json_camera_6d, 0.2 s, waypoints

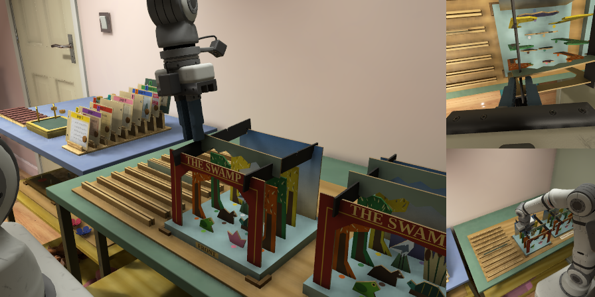R -54 -27 699, 14 96 24, 71 7 -70, 16. Base. Camera 411, -1 -94 -34
{"arm": {"position": [-0.054, -0.027, 0.699], "rotation": [0.689, -0.265, 0.674, 0.711, 0.069, -0.700], "gripper": 0.016}, "base": [0.000, 0.000, 0.000]}

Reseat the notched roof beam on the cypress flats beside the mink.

{"arm": {"position": [-0.053, -0.017, 0.702], "rotation": [0.689, -0.266, 0.674, 0.711, 0.069, -0.700], "gripper": 0.016}, "base": [0.000, 0.000, 0.000]}
